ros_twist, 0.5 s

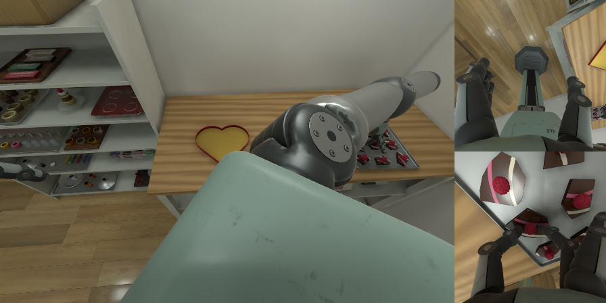R -188 -807 832, -2 0 -100, -100 -4 2, 25, tips 0 -22 145, 23 101 130, 0 21 147, -23 101 130. L 407 48 1226, 0 0 -100, 0 -100 0, 126, tips 0 76 145, 23 -74 147, 0 -74 147, -23 -74 147. Base. Head -60 54. Camera 87 -66 1462, 29 -50 -81, -87 -50 0

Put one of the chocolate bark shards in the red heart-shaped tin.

right_twist: {linear: {x: 0.002, y: -0.003, z: 0.000}, angular: {x: 0.00, y: 0.00, z: -0.02}}
right_gripper: {position: 0.013}
right_thumb: {thumb_x: 0.000, thumb_y: 0.015, thumb_z: 0.000}
right_index: {index_x: 0.000, index_y: 0.000, index_z: 0.000}
right_middle: {middle_x: 0.000, middle_y: -0.008, middle_z: 0.000}
right_ring: {ring_x: 0.000, ring_y: 0.000, ring_z: 0.000}
left_twist: {linear: {x: 0.000, y: 0.000, z: 0.000}, angular: {x: 0.00, y: 0.00, z: 0.00}}
left_gripper: {position: 0.126}
left_thumb: {thumb_x: 0.000, thumb_y: 0.000, thumb_z: 0.000}
left_index: {index_x: 0.000, index_y: 0.000, index_z: 0.000}
left_middle: {middle_x: 0.000, middle_y: 0.000, middle_z: 0.000}
left_ring: {ring_x: 0.000, ring_y: 0.000, ring_z: 0.000}
cmd_vel: {linear: {x: 0.000, y: 0.000}, angular: {z: 0.000}}
head: {pan: 0.00, tilt: 0.00}
